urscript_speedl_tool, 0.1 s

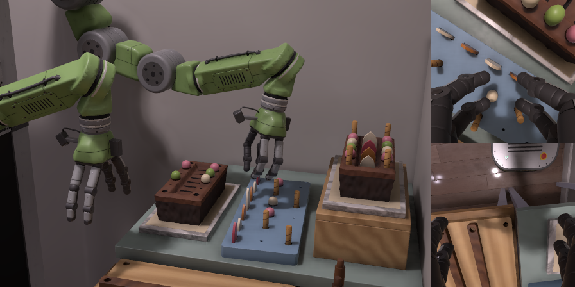R -231 470 1031, 0 100 0, 36 0 93, 126, tips 18 -74 147, 18 74 147, -18 74 147, -18 -74 147. L 99 478 1216, -20 98 -6, -30 0 95, 31, tips 18 23 146, 18 -23 147, -18 -24 146, -18 24 147. Base. Camera 587, 0 32 95, 100 0 0

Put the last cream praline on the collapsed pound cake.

speedl(in_tool([0.001, -0.003, 0.000, 0.00, 0.00, 0.00]), a=5) # right
rq_move(0) # right
set_thumb([0.000, 0.000, 0.000]) # right
set_index([0.000, 0.000, 0.000]) # right
set_middle([0.000, 0.000, 0.000]) # right
set_ring([0.000, 0.000, 0.000]) # right
speedl(in_tool([-0.116, -0.041, 0.023, -0.19, -0.42, 1.13]), a=5) # left
rq_move(192) # left
set_thumb([0.000, 0.000, 0.000]) # left
set_index([0.000, 0.000, 0.000]) # left
set_middle([0.000, 0.000, 0.000]) # left
set_ring([0.000, 0.000, 0.000]) # left
set_base([0.000, 0.000, 0.00])
